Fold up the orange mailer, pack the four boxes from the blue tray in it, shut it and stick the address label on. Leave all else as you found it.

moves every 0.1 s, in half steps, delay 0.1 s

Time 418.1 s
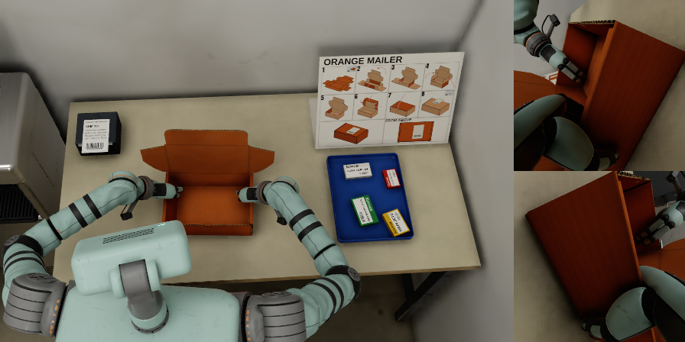C561 R505886442508588546400507504007t512529604i517549605m504549605e559838361 L445880441501589546400501499016t513473603i518444605m504445605e366837377

L491508501t501488496i499515495
Lt501487496i499516495m500505498
Lt501487495i500517494
Rm500498499 Lt501486495m500506498
Lt501485494i499518494
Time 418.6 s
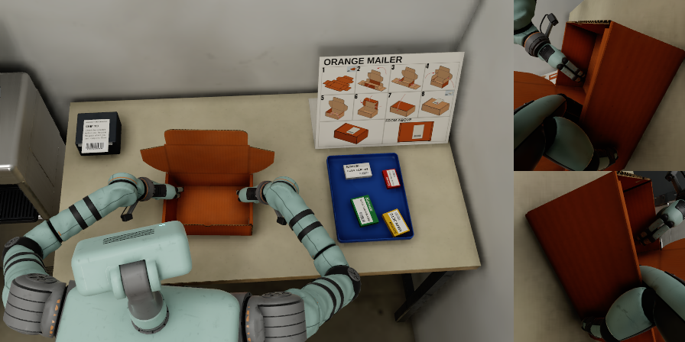C561 R505886442509588546400508504007t512529604i517549605m503549605e559838361 L445880441500588547400501499015t513473603i518444605m504445604e366838376

L491512503501500503500t501484494i499519494
L491516503503500503500
R501500498 L491522503t502482493i499520493m500507498
L492528504t502481492
L491532503t503480492
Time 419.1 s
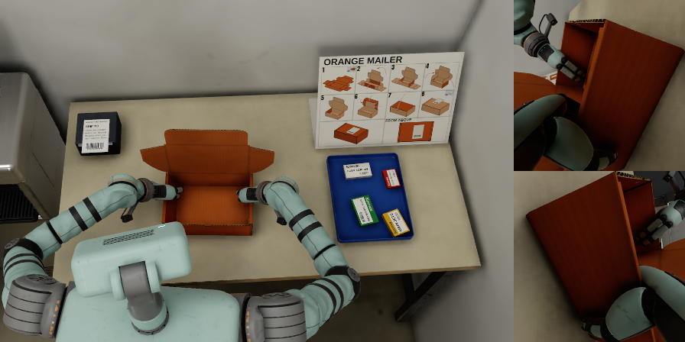C561 R505886442509588546400508504007t512529604i517549605m503549605e559838361 L445881441501587549400501499015t513472603i518444605m503445604e366838376

L490534505t503478491i500521493
L490534505
L490530505t504476489i499523491m501509497
hold
Lt505475489i499524491
